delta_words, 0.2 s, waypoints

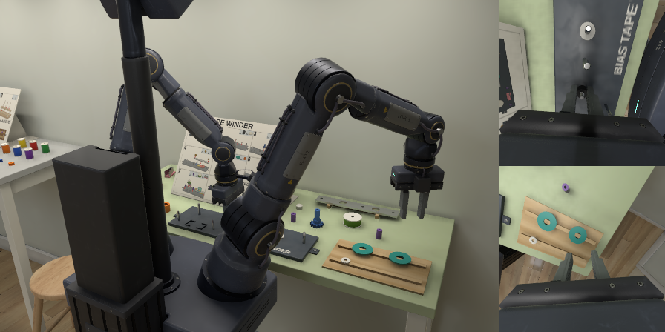R 392 510 947, 0 100 0, 100 0 2, 33. L -70 632 1157, 6 100 -3, -48 0 -88, 17. Base. Camera 663, -1 37 93, 100 2 0

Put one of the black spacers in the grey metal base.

R right 0 tipaway 0 L down 3 tipaway 0 close 6 B500500500
